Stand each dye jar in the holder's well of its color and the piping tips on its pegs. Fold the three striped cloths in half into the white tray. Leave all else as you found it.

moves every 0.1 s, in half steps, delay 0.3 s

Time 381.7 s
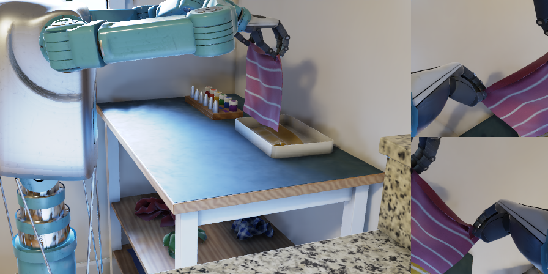C518 R553550605544588515584453529000t516542623i521557624m504558625e505526518 L538549650542588521421547461001t516458622i521444624m505442624e455538687

R515516505 L515514505
R511516504 L511516504
R508516502 L508516502
R504516501 L504516501e500502500
R502516501 L502516501
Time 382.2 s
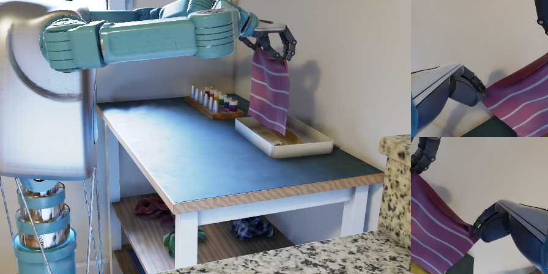C518 R558554607544588515584453529000t516542623i521557624m504558625e506528520 L543552652542588521421547461001t516458622i521444624m505442624e456540686

R500516500 L500516500
R500516500 L500516500
R500514500 L500514500
R500510500 L500510500
R500506500 L500506500
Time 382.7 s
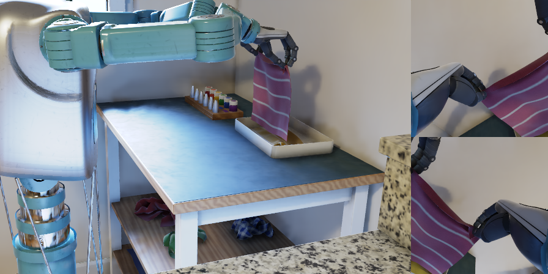C518 R559558608544588515583453529000t516542623i521557624m504558625e506531520 L544557653542588521421547461001t516458622i521444624m505442624e455542687

R500504500
L500502500
hold
hold
hold
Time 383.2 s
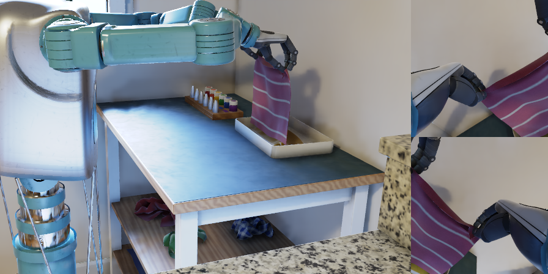C518 R559560608544588515583453529000t516542623i521557624m504558625e506532520 L544559653543588521421547461001t516458622i521444624m505442624e455543687

R502500501
R504502501 L502502501
R508506502 L508506502
R510510503 L511512504
R513514506501500498500 L513514504
R515516507 L515516505501500498500
R519516506501500496500 L517516505501500496500
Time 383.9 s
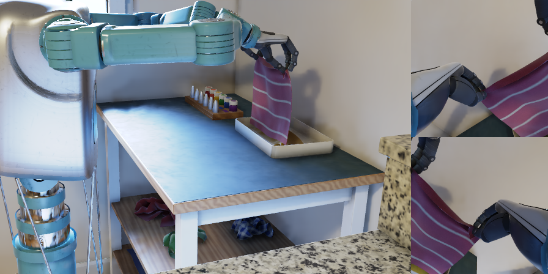C518 R560561608544588515583453529000t516542623i521557624m504558625e506532521 L545560653543588521421547461001t516458622i521444624m505442624e455544686

R519518506 L517516507
R519518506 L517518505501500498500
R517516507501500498500 L519518508503500499500
R517518505501500496500e501506511 L519518506503500497500
R519520506 L517520505501500496500
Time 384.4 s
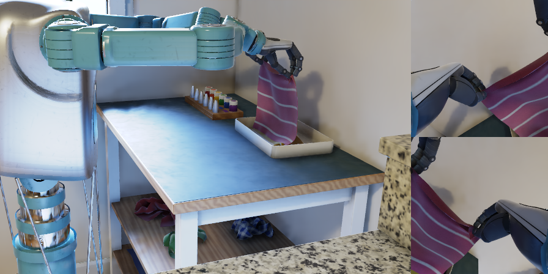C518 R564566610546587516583451529000t516542623i521557624m504558625e506536523 L549564654544587521422549461001t516458622i521444624m505442624e456546685

R519520506501500496500 L519522506
R519524506 L519524508501502498500
R519524506501500496500 L519524508501502496500e501504496
R519524506 L519524506501502496500e504504495
R519524506501500496500 L519522506501502496500
